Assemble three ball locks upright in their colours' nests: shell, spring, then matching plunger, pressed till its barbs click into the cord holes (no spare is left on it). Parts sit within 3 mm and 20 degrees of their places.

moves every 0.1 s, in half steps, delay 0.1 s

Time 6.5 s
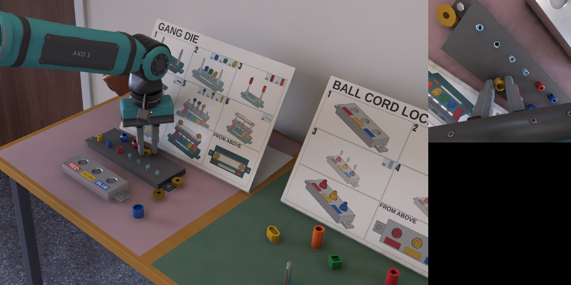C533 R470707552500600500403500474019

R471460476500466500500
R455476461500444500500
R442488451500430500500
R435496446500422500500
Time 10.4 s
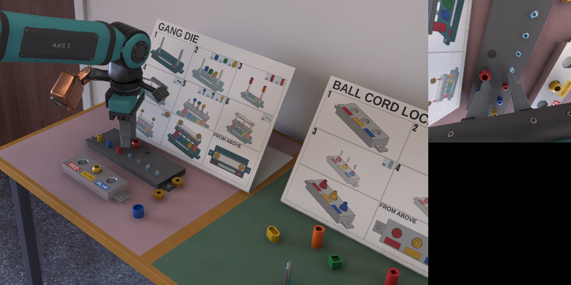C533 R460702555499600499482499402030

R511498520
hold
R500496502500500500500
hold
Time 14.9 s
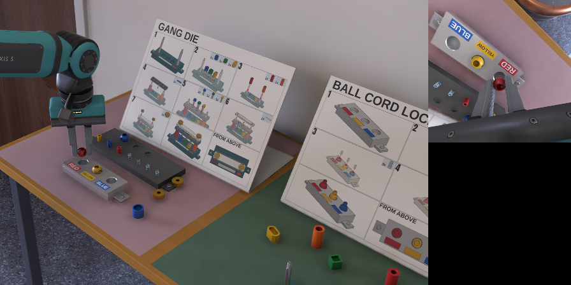C533 R436702539500600500402500482019

R500520498
R498510500
R498504500
R498500498500500500511
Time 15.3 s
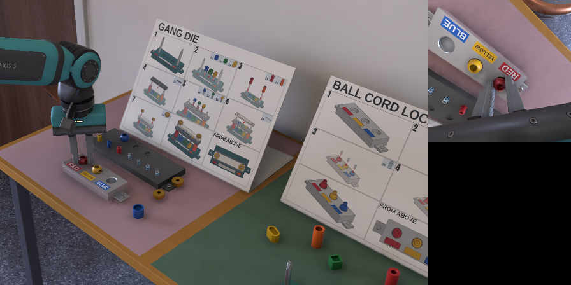C533 R436707539500600500402500482019

hold
hold
hold
hold
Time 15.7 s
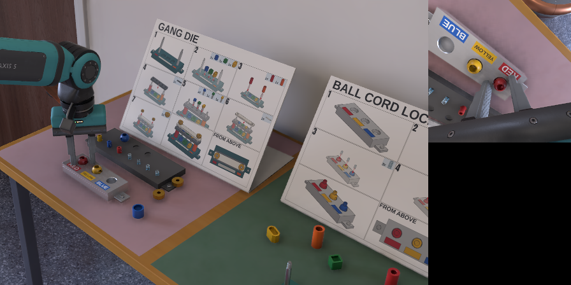C533 R436707539500600500402500482030

hold
R498486500
R502474502
R512468516500502500500
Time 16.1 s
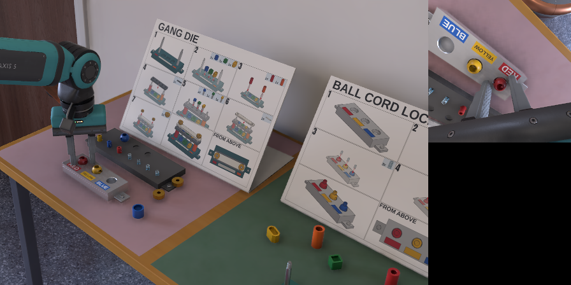C533 R436707539500600500402500482030

R527472536500504500500
R544484559500506500500
R556492577500508500500
R562498586500508500500
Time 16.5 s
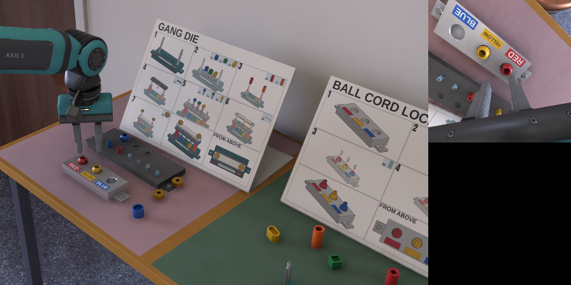C533 R440702545500600500401500484030

R562498586500508500500
R554498575502508498500
R540498558502506498500
R525496536
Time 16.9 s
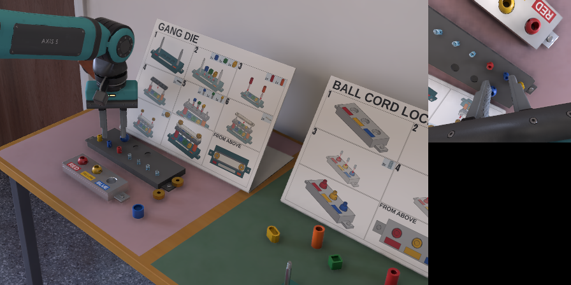C533 R452702560500600499401500490030

R514496518
R505496507
hold
hold
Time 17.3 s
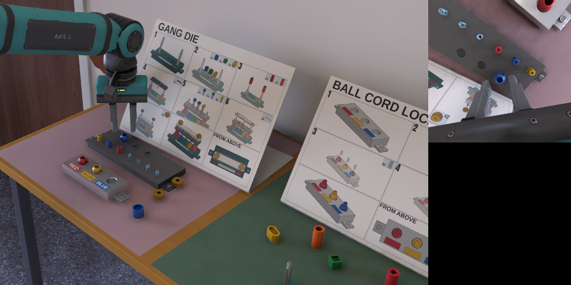C533 R455702565500600500400500491030

hold
R498510498
R498522498
R498528498
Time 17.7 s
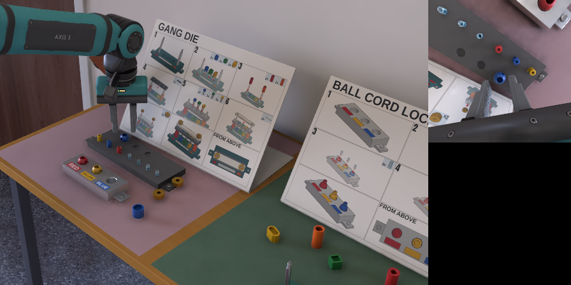C533 R455703565500600500400500491030

R498524498
R498516498
R498508500
hold
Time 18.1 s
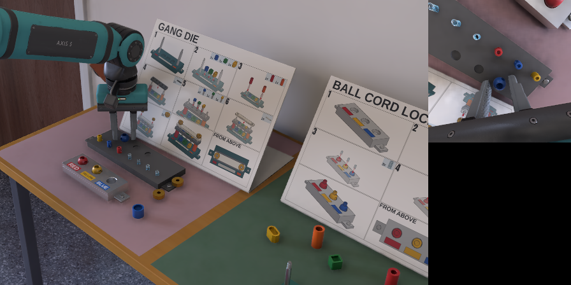C533 R455707565500600500400500491030

hold
R498498498500502500470
hold
hold
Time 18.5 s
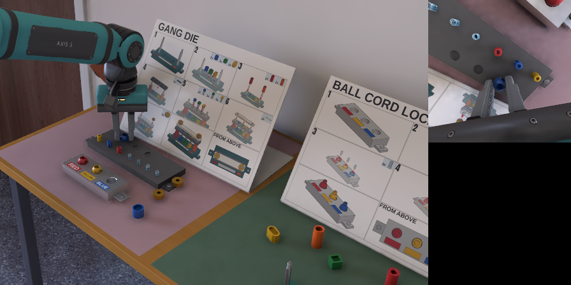C533 R455708565500600500400500491020

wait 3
R500478498
R499460496500502500500
R498452484500514500500
R498460469500530500500
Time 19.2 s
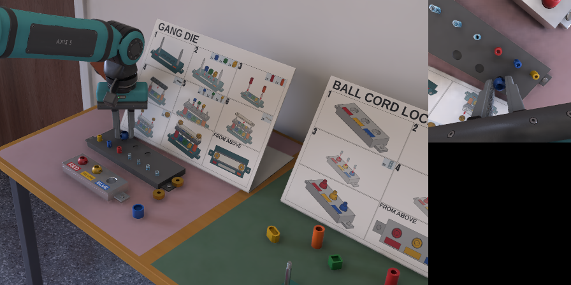C533 R455705565500600500400500492020

R497476449500552500500
R497488435500566500500
R497496427500574500500
R497498425500576500500
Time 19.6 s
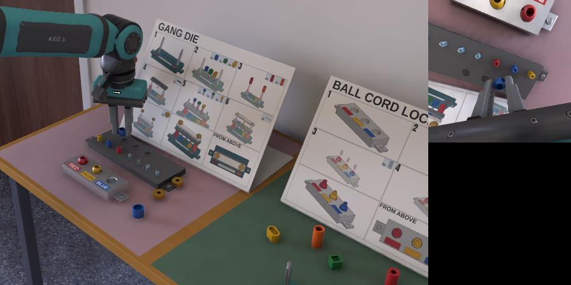C533 R455700557500600500402500520020

R497498425498576500500
R497498425498576498500
R497498425498576498500
R495498424500576498500
